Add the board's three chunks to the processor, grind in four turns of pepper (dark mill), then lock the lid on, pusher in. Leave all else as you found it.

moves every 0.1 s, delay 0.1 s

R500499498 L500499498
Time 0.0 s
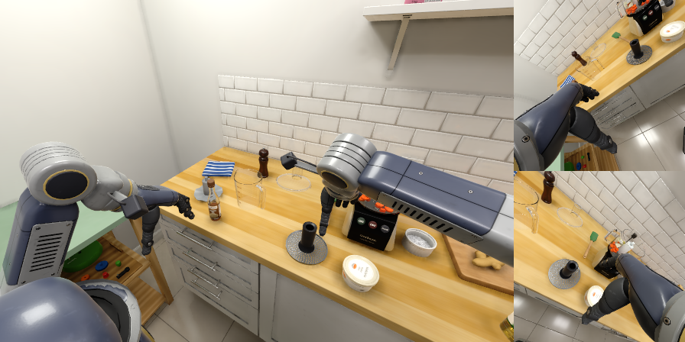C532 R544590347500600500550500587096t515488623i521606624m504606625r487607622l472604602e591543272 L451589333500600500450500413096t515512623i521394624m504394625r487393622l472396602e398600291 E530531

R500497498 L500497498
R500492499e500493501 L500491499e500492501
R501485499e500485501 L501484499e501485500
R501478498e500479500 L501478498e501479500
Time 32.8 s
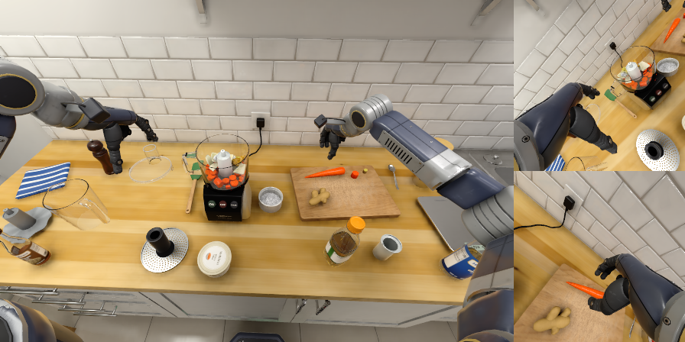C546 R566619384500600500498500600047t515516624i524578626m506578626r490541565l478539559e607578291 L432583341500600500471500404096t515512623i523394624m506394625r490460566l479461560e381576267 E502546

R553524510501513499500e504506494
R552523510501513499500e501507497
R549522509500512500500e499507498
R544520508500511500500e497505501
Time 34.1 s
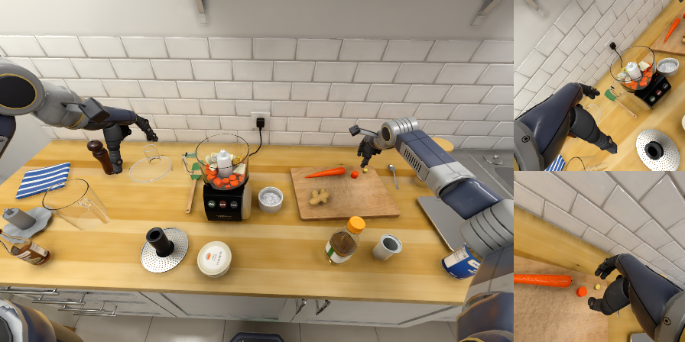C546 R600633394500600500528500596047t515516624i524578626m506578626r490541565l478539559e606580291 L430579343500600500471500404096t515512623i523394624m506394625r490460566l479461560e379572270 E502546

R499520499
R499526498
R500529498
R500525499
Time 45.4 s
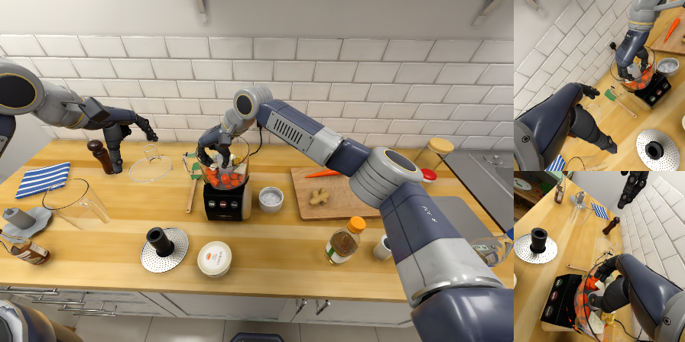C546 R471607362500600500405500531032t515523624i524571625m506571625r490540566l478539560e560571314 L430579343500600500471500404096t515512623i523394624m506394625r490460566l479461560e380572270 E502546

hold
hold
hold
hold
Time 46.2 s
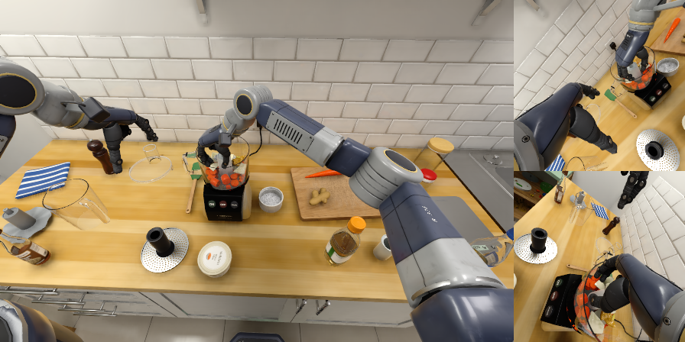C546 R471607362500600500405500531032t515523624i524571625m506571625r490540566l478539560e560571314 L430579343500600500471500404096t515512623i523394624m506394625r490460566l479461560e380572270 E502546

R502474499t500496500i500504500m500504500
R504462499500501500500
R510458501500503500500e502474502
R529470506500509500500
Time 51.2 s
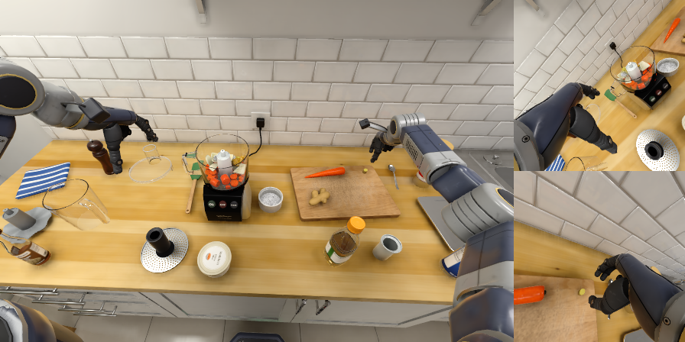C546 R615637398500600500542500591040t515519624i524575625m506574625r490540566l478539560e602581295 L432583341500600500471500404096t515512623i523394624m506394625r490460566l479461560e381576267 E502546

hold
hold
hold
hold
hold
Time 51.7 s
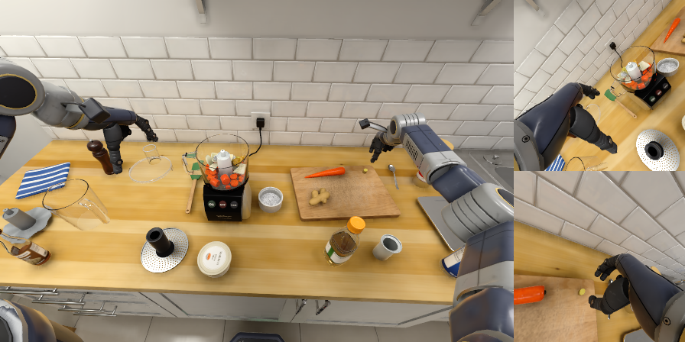C546 R615637398500600500542500591040t515519624i524575625m506574625r490540566l478539560e602581295 L432583341500600500471500404096t515512623i523394624m506394625r490460566l479461560e381576267 E502546

R499509498
R499520498
R498527499
R498528500
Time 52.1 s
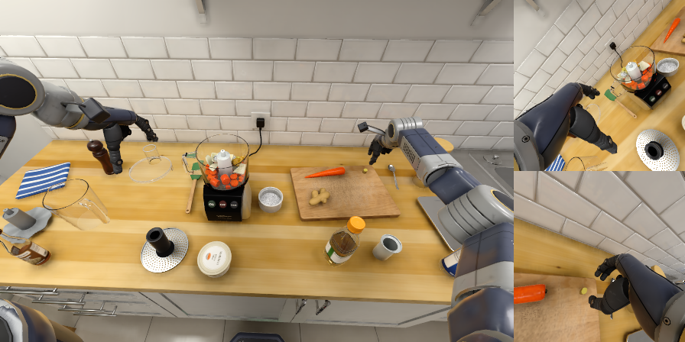C546 R615641398500600500542500591040t515519624i524575625m506574625r490540566l478539560e601583295 L432583341500600500471500404096t515512623i523394624m506394625r490460566l479461560e381576267 E502546

R499526498
R500520498500500500500
R500516498 L500499498
R499514498
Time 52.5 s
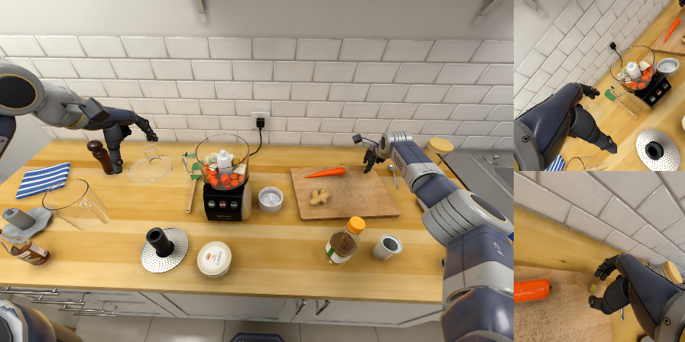C546 R615653398500600500542500591040t515519624i524575625m506574625r490540566l478539560e596587297 L432583341500600500471500404096t515512623i523394624m506394625r490460566l479461560e381576267 E502546

R500509498
hold
hold
Rt500504500i500496500m500496500
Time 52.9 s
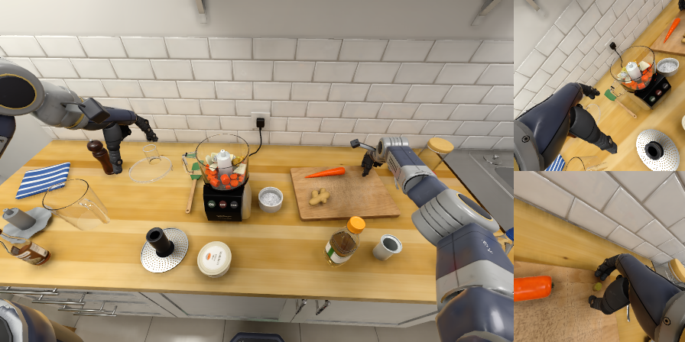C546 R615657398500600500542500591040t515519624i524575625m506574625r490540566l478539560e593589298 L432583341500600500471500404096t515512623i523394624m506394625r490460566l479461560e381576267 E502546

Rt500505500m500495500
Ri500496500m500495500
Rt500503500i500496500m500495500
Rt500503500i500496500m500495500
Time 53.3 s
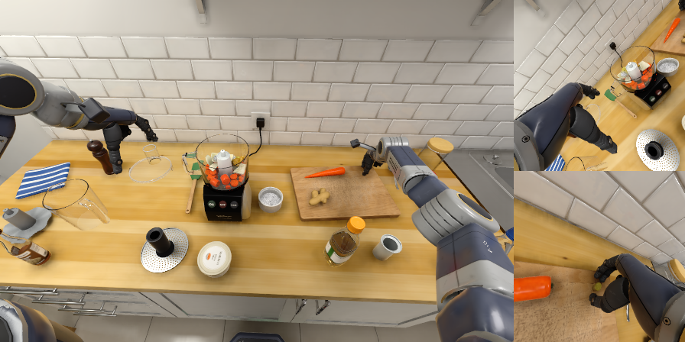C546 R615657398500600500542500591031t515524624i524570625m506569625r490540566l478539560e593589298 L432583341500600500471500404096t515512623i523394624m506394625r490460566l479461560e381576267 E502546

Ri500496500m500495500
Rt500503500i500496500m500495500
Rt500503500i500496500m500495500
Rt500503500i500496500m500495500
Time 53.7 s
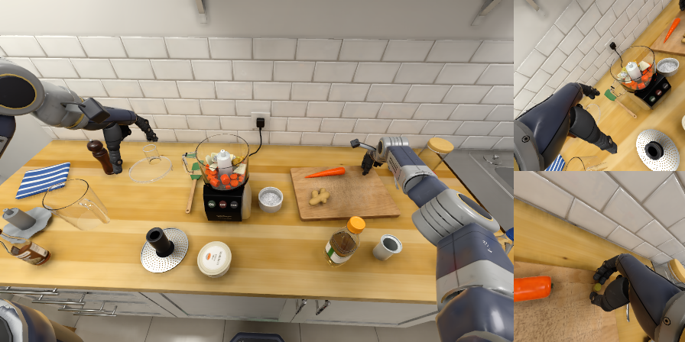C546 R615657398500600500542500591022t515527624i524565625m506563625r490540566l478539560e593589298 L432583341500600500471500404096t515512623i523394624m506394625r490460566l479461560e381576267 E502546

Rt500503500i500496500m500495500
Rt500504500i500495500m500495500
Rt500499500i500495500m500500499
Ri500495500m500501499
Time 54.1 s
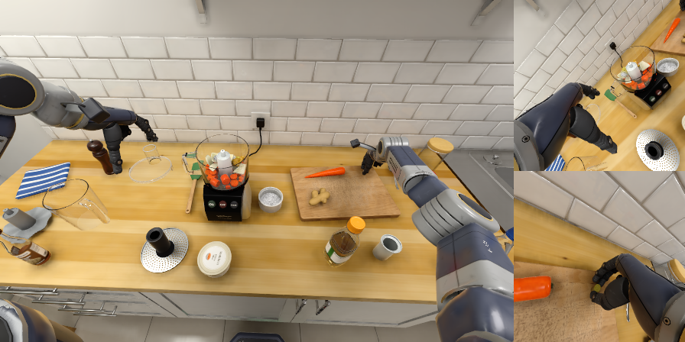C546 R615657398500600500542500591015t515529624i524559625m506559626r490540566l478539560e593589298 L432583341500600500471500404096t515512623i523394624m506394625r490460566l479461560e381576267 E502546

Ri500495500
Ri500495500
Ri500495500
Rt500506499i499498499m500497499
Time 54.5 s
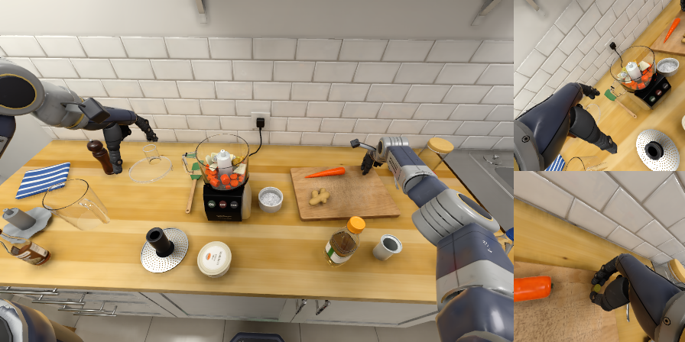C546 R615657398500600500542500591014t515527624i524553626m506560625r490540566l478539560e593589298 L432583341500600500471500404096t515512623i523394624m506394625r490460566l479461560e381576267 E502546

Rt501512498i499497498m500495498r500500498l501501498
R499498498i499497498m500495498r500500497
R499492498m499495498r500500497l501501497
R500485498t500509498i499496499m499494498r500500497
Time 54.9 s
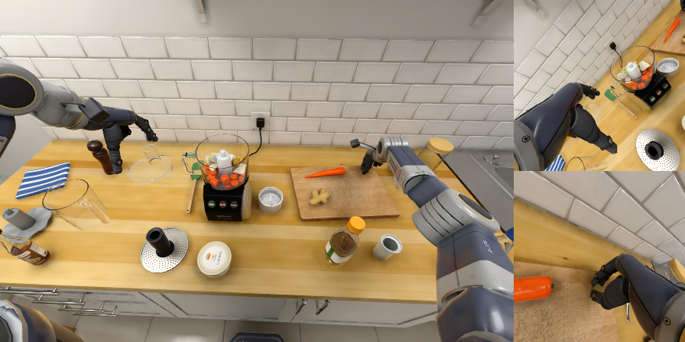C546 R614656398500600500542500591010t516531624i524552625m507560625r490540564l479540558e594589298 L432583341500600500471500404096t515512623i523394624m506394625r490460566l479461560e381576267 E502546

R500478498r500500497l500500498e509490498
R500475498r500500497l500500498e509488497
R500478498e506490499
R500484498i499497499r500501497l500501498
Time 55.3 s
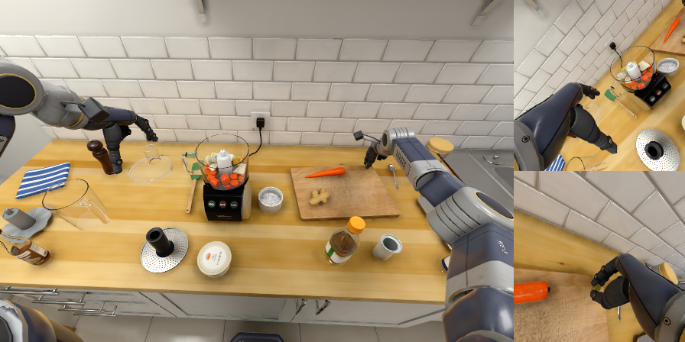C546 R613644401500600500542500591010t516531624i524551625m506559625r490540560l479540555e596582298 L430579343500600500471500404096t515512623i523394624m506394625r490460566l479461560e379572269 E502546

R500490498
Rr500501498l500501498
hold
Rt499509497r499501498l500501498
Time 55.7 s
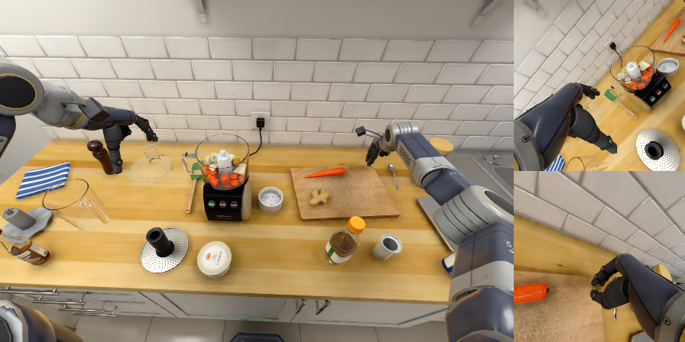C546 R613640401500600500542500591010t515531624i523551625m506559625r490541558l478541553e598580298 L430579343500600500471500404096t515512623i523394624m506394625r490460566l479461560e379572270 E502546

hold
hold
Ri499498499m500493497r500502499
hold
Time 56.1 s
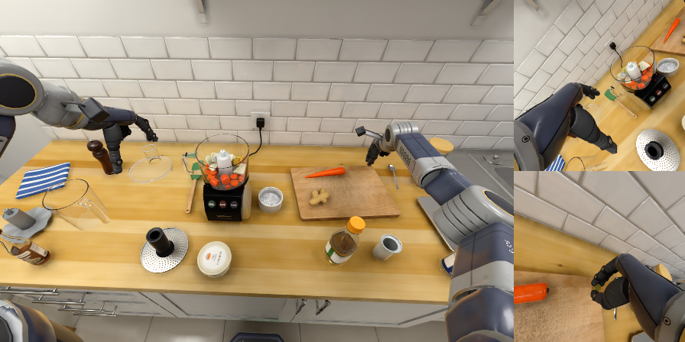C546 R615644398500600500542500591010t515531624i523551625m506560625r490542556l478542551e600584296 L432583341500600500471500404096t515512623i523394624m506394625r490460566l479461560e381576267 E502546

hold
hold
hold
hold
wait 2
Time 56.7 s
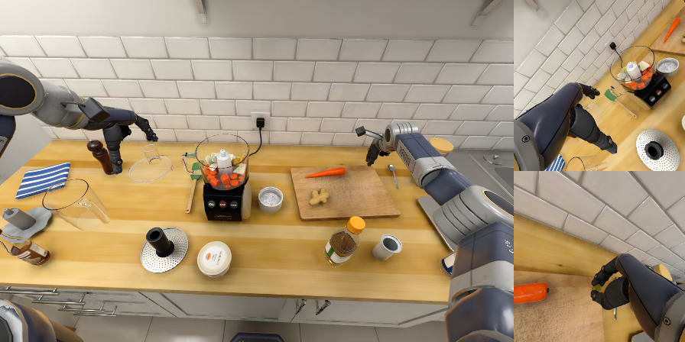C546 R613641401500600500542500591010t515531624i523552625m506559625r490543555l478542551e597580298 L430579343500600500471500404096t515512623i523394624m506394625r490460566l479461560e379572269 E502546

hold
hold
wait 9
R489494496500495500500
R478488493500490500500
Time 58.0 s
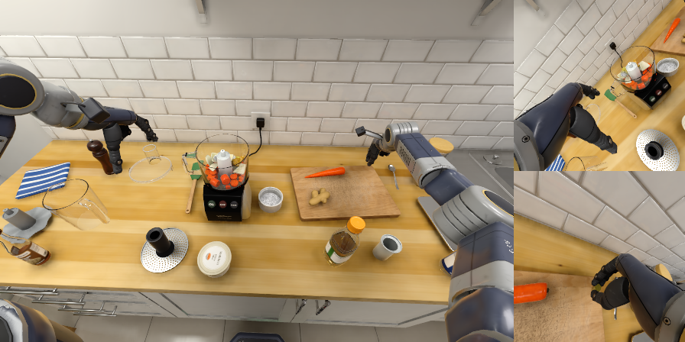C546 R613641401500600500542500591010t515531624i523552625m506559625r490543555l478542551e597580298 L430579343500600500471500404096t515512623i523394624m506394625r490460566l479461560e379572269 E502546

R466482488500485500500
R457477485500481500500t500510497i500498499m500492496
R451473484500477500500t500511497m500491496e512496490
R448472484500476501500t500513497i500497499e508493495
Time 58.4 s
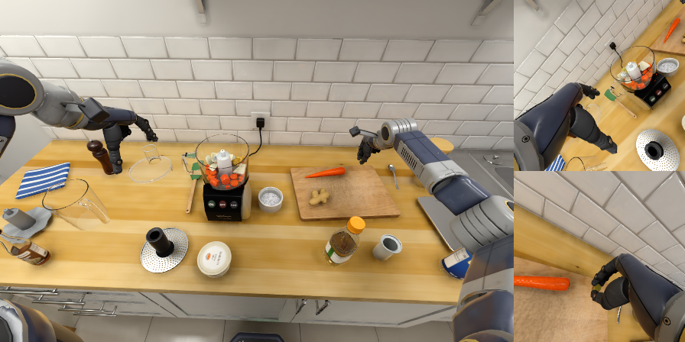C546 R599634396501600500521500598010t515531624i523552625m506559625r490543555l478542551e604581292 L430579343500600500471500404096t515512623i523394624m506394625r490460566l479461560e379572269 E502546

R447471484499476501500t500513496m499491496e503494499
R446471484499475501500e499495503
R446472484500475500500e497493506
R446472484500475500500e494491509
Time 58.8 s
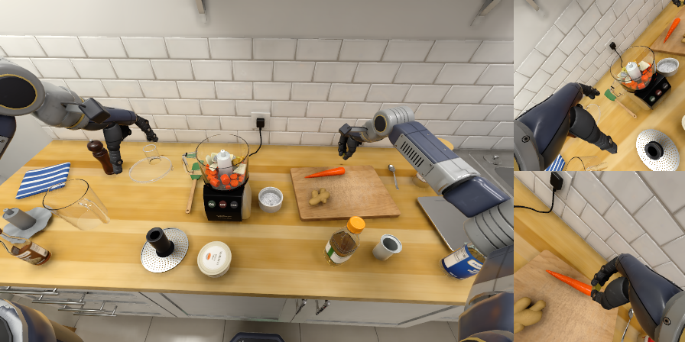C546 R578625388500600500485500599009t515532624i524551625m506559625r490543555l478542551e609582288 L432583341500600500471500404096t515512623i523394624m506394625r490460566l479461560e381576267 E502546

R447471484500475501500e491491512
R447471484500476501500e488490515
R447472484499476501500e485490516
R447472484499476500500t499510497i499499499e481487519
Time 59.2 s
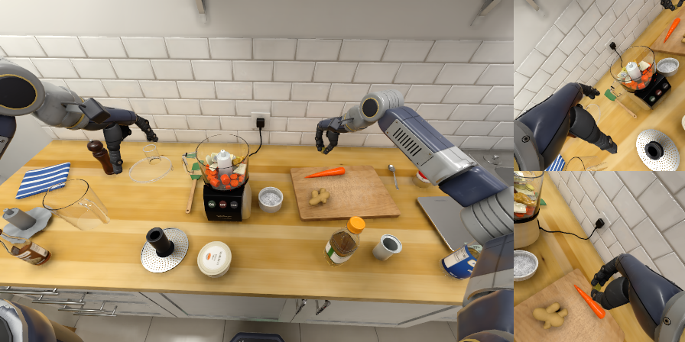C546 R555613381500600501450500587009t515532624i524551625m506559625r490543555l478542551e606578292 L432583341500600500471500404096t515512623i523394624m506394625r490460566l479461560e381576267 E502546

R447472484500476500500t499511497i499498499m500490495e478487520
R447473484500476501500t499510498i499499500m500491496e474488521
R447475483499475501500t499508498e470489521
R445479483500475500500i500499500m500492497e466488521
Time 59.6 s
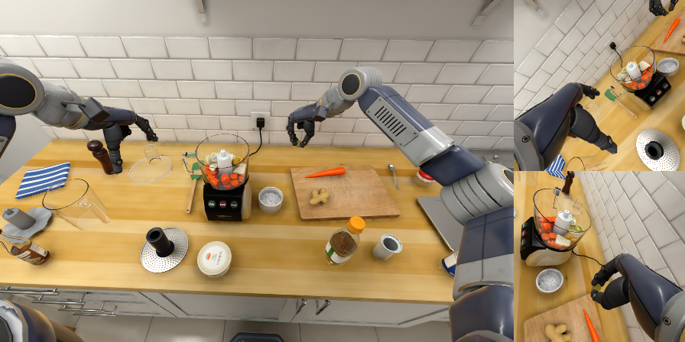C546 R529598377500600500422500563009t515531624i523552625m506559625r490543555l478542551e595569302 L430579343500600500471500404096t515512623i523394624m506394625r490460566l479461560e379572270 E502546

R444484483500476500500e461492520
R443488482500476501500e458492519
R442493482500476501500e456491516
R443497482500476500500
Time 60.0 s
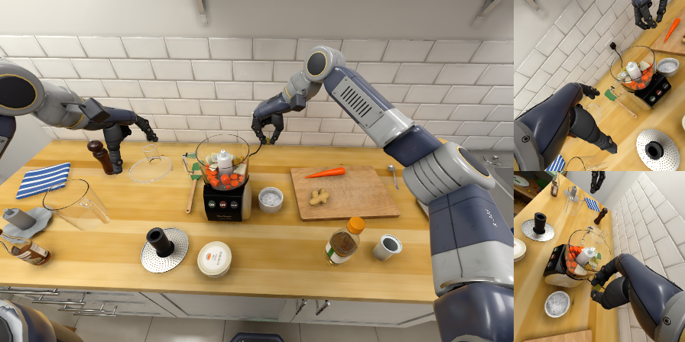C546 R507594367500600500405500530010t515531624i524552625m506559625r490543555l478542551e581568308 L432583341500600500471500404096t515512623i523394624m506394625r490460566l479461560e381576267 E502546

R446498483500477500500
R451501484500480501500t499511497i499499499m500491495
R465511488500486501500t499512496i499498499m500490495
R480520492501491500500t500513496
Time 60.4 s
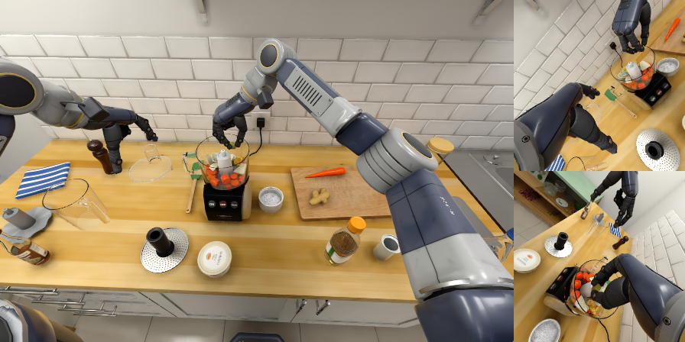C546 R480590363500600500400500496009t515531624i523552625m506559625r490543555l478542551e558562315 L430579343500600500471500404096t515512623i523394624m506394625r490460566l479461560e380572270 E502546

R493527496t499511497i500499500m499491496
R500528498t499508498e500512500
R503527499m499492496
R502522498t499506498m500494497
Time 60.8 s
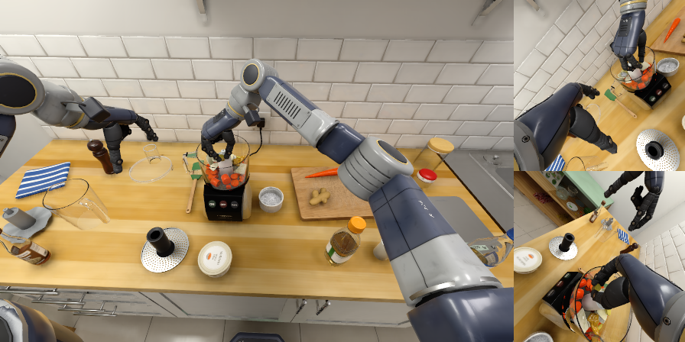C546 R475601361500600500401500488009t515531624i523552625m506559625r490543555l478542551e554567315 L430579343500600500471500404096t515512623i523394624m506394625r490460566l479461560e380572270 E502546

R501513498t500502499i500500499m500498499
R500504499500500500500t500499500i500501500m500501500
Rt500499500i500503500m500502500
R501498498t500497500i500504500m500503500
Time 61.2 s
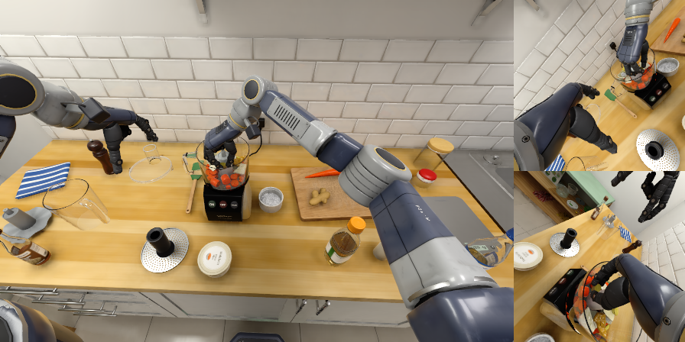C546 R477611359500600500401500488011t514530624i523552625m506560625r490543555l478542551e556574312 L432583341500600500471500404096t515512623i523394624m506394625r490460566l479461560e382576267 E502546

Rt500496500i500505500m500504500
Rt500494500i500513501m500507500r500498504l501498502
Rt501498500i500512501m501505500l500499503
Rt501500500r500498507l501498506
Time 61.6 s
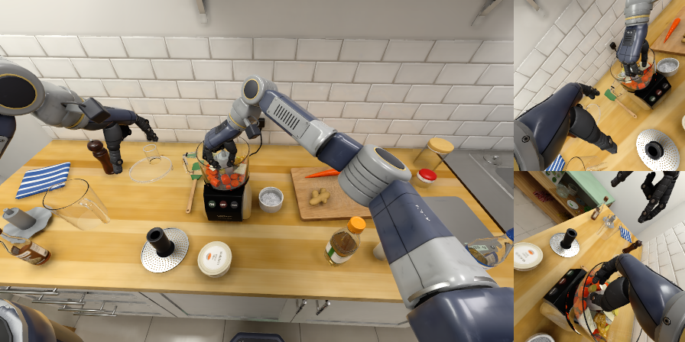C546 R477611359500600500401500488022t514525624i523559625m506565625r490543556l478541551e557574312 L432583341500600500471500404096t515512623i523394624m506394625r490460566l479461560e382576267 E502546

Rr500500504l500499504
Rt500501500r500500502l500500502
Rr500500502l500500502
Rl501499503
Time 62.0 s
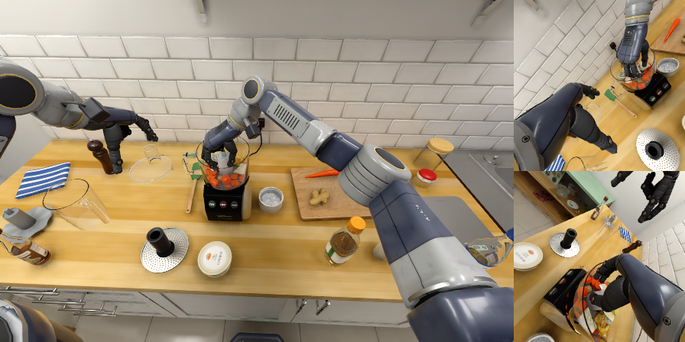C546 R477611359500600500401500488028t515525624i523567626m507568625r490541562l478540557e556574312 L432583341500600500471500404096t515512623i523394624m506394625r490460566l479461560e382576267 E502546

Rr500500502
Rr500500502
hold
Rr500499501
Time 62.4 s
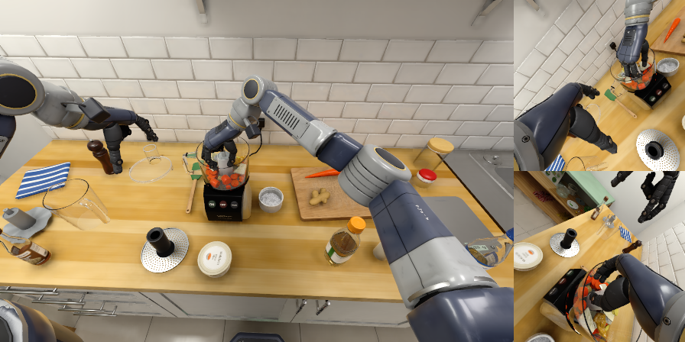C546 R477611359500600500401500488027t515526624i523568626m507568625r490541565l479539559e556574312 L432583341500600500471500404096t515512623i523394624m506394625r490460566l479461560e382576267 E502546

R502499498
R503500498
hold
hold
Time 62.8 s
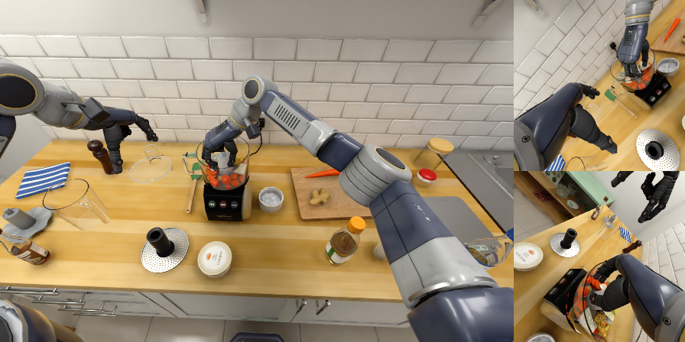C546 R477611359500600500401500488027t515526624i523568626m507568625r490540566l479539560e557574312 L432583341500600500471500404096t515512623i523394624m506394625r490460566l479461560e382576267 E502546

hold
hold
hold
hold
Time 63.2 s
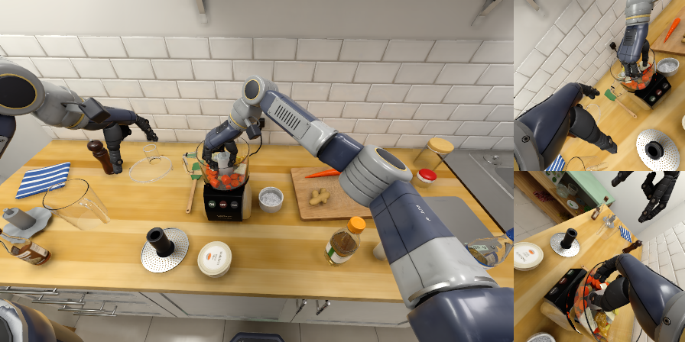C546 R477611359500600500401500488027t515526624i523568626m507568625r490540566l479539560e557574312 L432583341500600500471500404096t515512623i523394624m506394625r490460566l479461560e382576267 E502546

hold
hold
hold
hold
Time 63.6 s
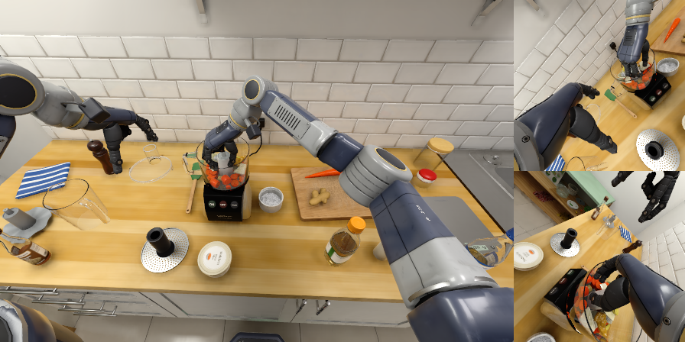C546 R477611359500600500401500488027t515526624i523568626m507568625r490540566l479539560e557574312 L432583341500600500471500404096t515512623i523394624m506394625r490460566l479461560e382576267 E502546

hold
hold
hold
hold
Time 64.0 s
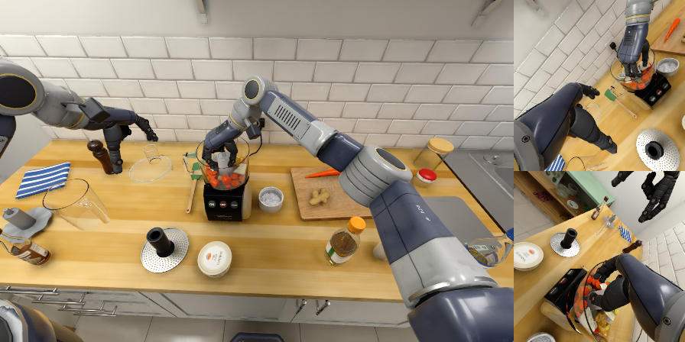C546 R477611359500600500401500488027t515526624i523568626m507568625r490540566l479539560e557574312 L432583341500600500471500404096t515512623i523394624m506394625r490460566l479461560e382576267 E502546

hold
hold
hold
hold
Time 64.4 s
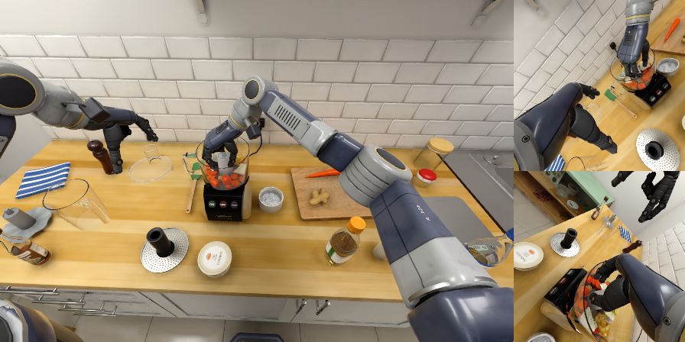C546 R477611359500600500401500488027t515526624i523568626m507568625r490540566l479539560e557574312 L432583341500600500471500404096t515512623i523394624m506394625r490460566l479461560e382576267 E502546

hold
hold
hold
hold
hold
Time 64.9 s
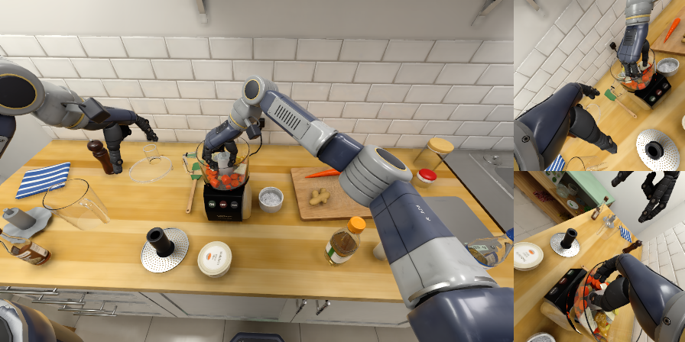C546 R477611359500600500401500488027t515526624i523568626m507568625r490540566l479539560e557574312 L432583341500600500471500404096t515512623i523394624m506394625r490460566l479461560e382576267 E502546

hold
hold
hold
hold
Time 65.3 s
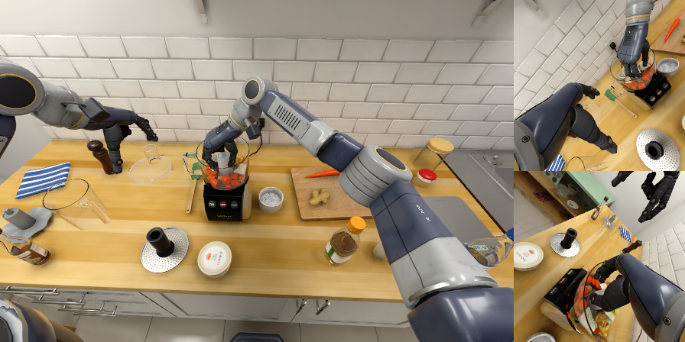C546 R477611359500600500401500488027t515526624i523568626m507568625r490540566l479539560e557574312 L432583341500600500471500404096t515512623i523394624m506394625r490460566l479461560e382576267 E502546

hold
hold
hold
hold
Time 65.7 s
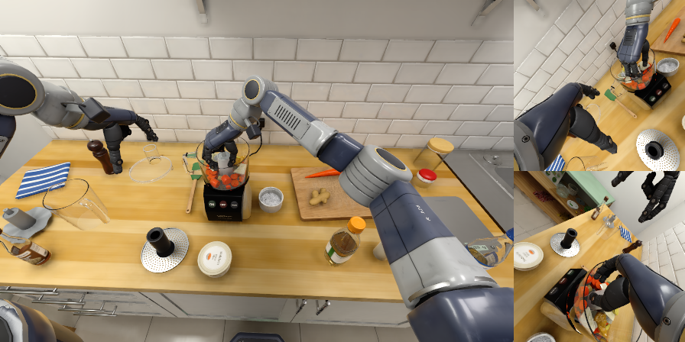C546 R477611359500600500401500488027t515526624i523568626m507568625r490540566l479539560e557574312 L432583341500600500471500404096t515512623i523394624m506394625r490460566l479461560e382576267 E502546

hold
hold
hold
hold
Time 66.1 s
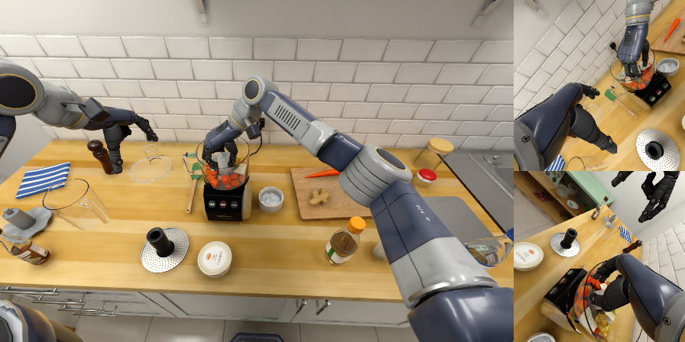C546 R477611359500600500401500488027t515526624i523568626m507568625r490540566l479539560e557574312 L432583341500600500471500404096t515512623i523394624m506394625r490460566l479461560e382576267 E502546

hold
hold
hold
hold
hold
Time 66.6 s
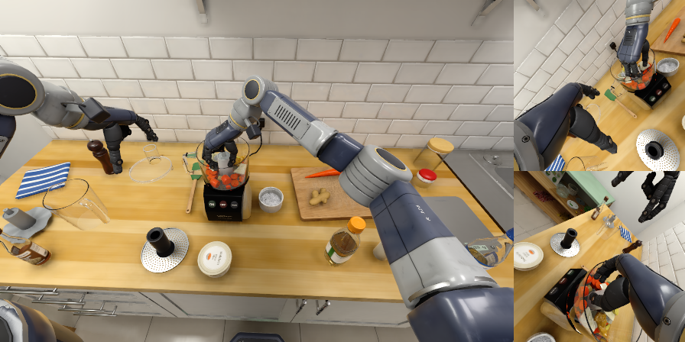C546 R477611359500600500401500488027t515526624i523568626m507568625r490540566l479539560e557574312 L432583341500600500471500404096t515512623i523394624m506394625r490460566l479461560e382576267 E502546

hold
hold
hold
hold
